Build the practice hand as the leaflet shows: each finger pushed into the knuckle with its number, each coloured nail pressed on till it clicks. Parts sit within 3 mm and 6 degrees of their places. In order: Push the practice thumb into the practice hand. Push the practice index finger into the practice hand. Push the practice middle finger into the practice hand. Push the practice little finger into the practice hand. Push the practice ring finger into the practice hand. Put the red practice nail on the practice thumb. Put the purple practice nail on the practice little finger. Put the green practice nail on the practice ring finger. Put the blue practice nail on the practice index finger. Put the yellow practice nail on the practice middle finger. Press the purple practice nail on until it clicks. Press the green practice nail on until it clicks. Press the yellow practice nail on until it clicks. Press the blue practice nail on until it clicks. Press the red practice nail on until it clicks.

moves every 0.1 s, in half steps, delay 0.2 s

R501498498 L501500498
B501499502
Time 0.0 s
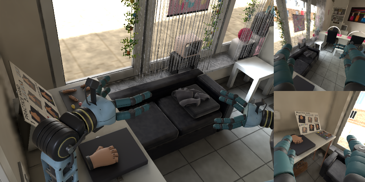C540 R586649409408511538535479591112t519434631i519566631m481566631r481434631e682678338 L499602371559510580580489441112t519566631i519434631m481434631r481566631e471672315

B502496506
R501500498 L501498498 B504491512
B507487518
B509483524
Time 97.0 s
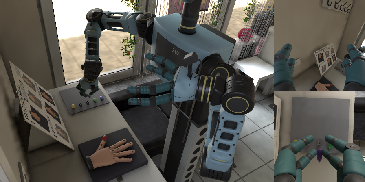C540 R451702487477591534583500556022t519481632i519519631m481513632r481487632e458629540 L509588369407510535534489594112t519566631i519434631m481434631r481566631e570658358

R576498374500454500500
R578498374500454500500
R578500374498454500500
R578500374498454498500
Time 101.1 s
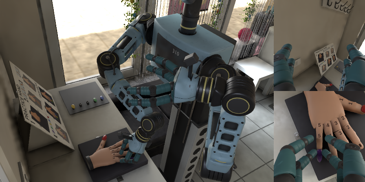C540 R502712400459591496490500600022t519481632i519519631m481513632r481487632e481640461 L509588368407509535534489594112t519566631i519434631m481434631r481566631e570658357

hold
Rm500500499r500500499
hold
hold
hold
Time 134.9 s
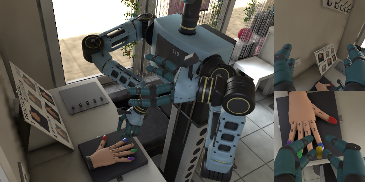C540 R503702420460590484460499592024t519480631i519520631m481514632r481486632e465631473 L509588368407510535534489594112t519566631i519434631m481434631r481566631e570658357

R509546493
R502532500
hold
hold
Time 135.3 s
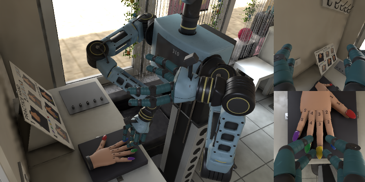C540 R506710417462590481454499589024t519480631i519520631m481514632r481486632e469634470 L509588369407510535534489594112t519566631i519434631m481434631r481566631e570658357

hold
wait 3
R497498504
hold
hold
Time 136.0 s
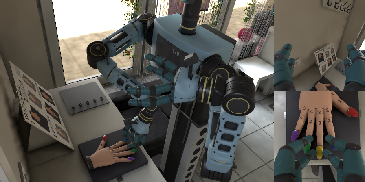C540 R506710417462590480454500589024t519480631i519520631m481514632r481486632e469635470 L509588368407509535534489594112t519566631i519434631m481434631r481566631e570658357

hold
R501504504
R501508504
R501510506500496500500
R499508506500494500500
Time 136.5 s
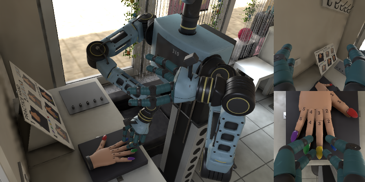C540 R506711417462590480454500589024t519480631i519520631m481514632r481486632e468635470 L509588368407509535534489594112t519566631i519434631m481434631r481566631e570658357

hold
hold
hold
Rm500504500r500496500
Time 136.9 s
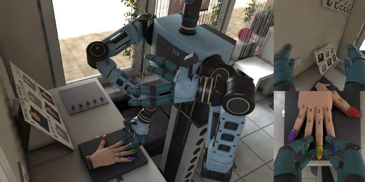C540 R505712418462590480452500588024t519480631i519520631m481514632r481486632e468635471 L509588368407509535534489594112t519566631i519434631m481434631r481566631e570658357

Rm500505500r500495500
hold
hold
Rm500500499r500500499
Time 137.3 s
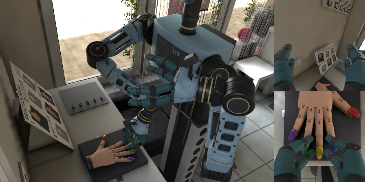C540 R505712418462590479452500587024t519480631i519520631m481518632r481482632e468635471 L509588368407509535534489594112t519566631i519434631m481434631r481566631e570658357

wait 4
R503486505
R511472506
R533460509500504500500
R553456510500506498500
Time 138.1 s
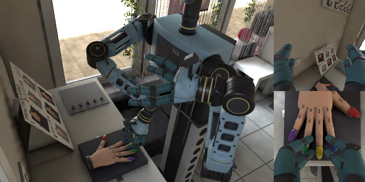C540 R506711418462590479452500587024t519480631i519520631m481518631r481482631e468634471 L509588368407509535534489594112t519566631i519434631m481434631r481566631e570658357

R559462511500508498500
R551470510
R531482507500504500500
R516490504
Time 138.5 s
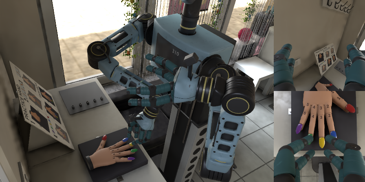C540 R513704419463591481454500589024t519480631i519520631m481518631r481482631e471634467 L509588368407509535534489594112t519566631i519434631m481434631r481566631e570658357

hold
hold
hold
hold
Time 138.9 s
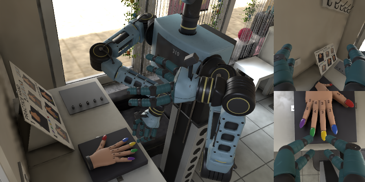C540 R516703419462591481455500590024t519480631i519520631m481518631r481482631e472634466 L509588368407510535534489594112t519566631i519434631m481434631r481566631e570658357

R495502493500506500500t500504501i500495500m500495500r500505500
R487504482500510500500
R478504470500516500500t500504500i500495500m500495500r500505500
R473504463500520500500t500506500i500495500m500495500r500505500
